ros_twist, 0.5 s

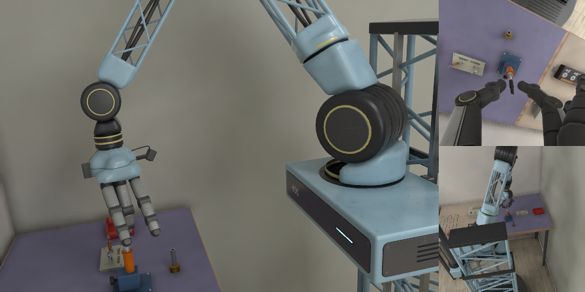R 539 -183 172, -2 7 -100, -30 95 7, 22, tips 0 -24 176, 30 125 157, 0 22 178, -30 123 158. Camera 487 708 591, -19 -94 -29, -97 22 -7

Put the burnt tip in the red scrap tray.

twist: {linear: {x: -0.001, y: -0.003, z: 0.000}, angular: {x: 0.00, y: 0.00, z: 0.00}}
gripper: {position: 0.007}
thumb: {thumb_x: 0.000, thumb_y: 0.019, thumb_z: 0.000}
index: {index_x: 0.000, index_y: 0.000, index_z: 0.000}
middle: {middle_x: 0.000, middle_y: -0.015, middle_z: -0.002}
ring: {ring_x: 0.000, ring_y: 0.000, ring_z: 0.000}
